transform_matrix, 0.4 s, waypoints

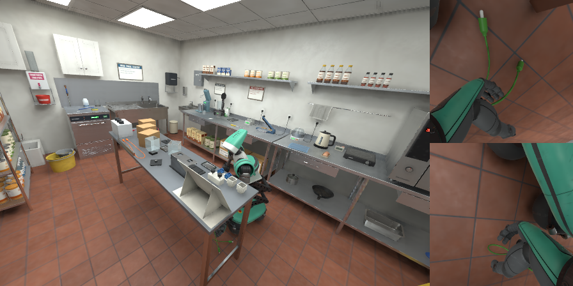R 383 38 190, 68 29 -67, -71 4 -70, 44, tips 15 18 124, 24 76 125, 6 76 125, -10 40 66, -22 39 59. L 364 333 147, 86 48 -19, 15 11 98, 67, tips 15 0 125, 21 -81 126, 4 -82 125, -12 -82 122, -27 -81 110. Base. Camera 623 1481 1679, -11 -92 -38, -99 9 9
right matrix: 0.175 -0.711 0.681 0.383 -0.957 0.038 0.286 0.038 -0.229 -0.702 -0.674 0.190; gripper: 0.044; thumb: 0.015 0.018 0.124; index: 0.024 0.076 0.125; middle: 0.006 0.076 0.125; ring: -0.010 0.040 0.066; little: -0.022 0.039 0.059
left matrix: -0.490 0.153 0.858 0.364 0.872 0.113 0.477 0.333 -0.024 0.982 -0.188 0.147; gripper: 0.067; thumb: 0.015 0.000 0.125; index: 0.021 -0.081 0.126; middle: 0.004 -0.082 0.125; ring: -0.012 -0.082 0.122; little: -0.027 -0.081 0.110
base: 0.000 0.000 0.000

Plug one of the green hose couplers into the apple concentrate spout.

right matrix: 0.175 -0.709 0.683 0.383 -0.957 0.039 0.286 0.038 -0.229 -0.704 -0.672 0.191; thumb: 0.015 0.017 0.124; middle: 0.006 0.076 0.126; little: -0.021 0.039 0.060
left matrix: -0.482 -0.051 0.875 0.390 0.876 -0.007 0.482 0.335 -0.019 0.999 0.047 0.207; gripper: 0.040; thumb: 0.015 -0.016 0.125; index: 0.021 -0.070 0.126; middle: 0.004 -0.071 0.125; ring: -0.012 -0.070 0.122; little: -0.027 -0.072 0.109
